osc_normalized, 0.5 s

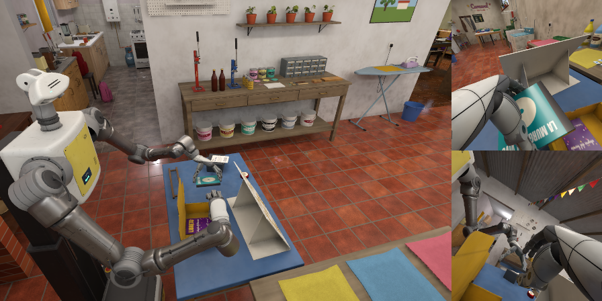R 603 -89 1046, -16 79 -59, 5 61 79, 44, tips 14 20 134, 25 81 135, 6 81 135, -12 82 131. L 607 174 962, -1 -46 -89, -100 -3 3, 104, tips 8 18 129, 25 -119 131, 7 -119 132, -11 -120 127. Base. Camera 570 -867 1821, 11 83 -54, 99 -13 0

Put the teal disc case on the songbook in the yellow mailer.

[0.058, 0.224, -0.074, 0.066, 0.016, 0.094, 0.14, 0.000, 0.000, 0.000, 0.000, 0.000, 0.000, 0.000, 0.000, 0.000, 0.000, 0.000, 0.000, 0.027, -0.670, 0.061, -0.286, -0.016, -0.079, -1.00, 0.000, 0.000, 0.000, 0.000, 0.000, 0.000, 0.000, 0.000, 0.000, 0.000, 0.000, 0.000, 0.000, 0.000, 0.000]
